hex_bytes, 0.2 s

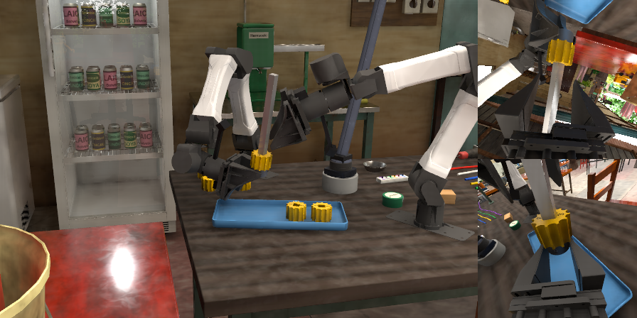R 53 407 1237, 86 24 -46, -48 6 -87, 37. L 84 329 1228, -91 40 4, 1 12 -99, 62. Camera 509, 0 29 96, 100 0 0

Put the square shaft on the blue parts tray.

800800800800800800A316E482776D97B8218ED2DC
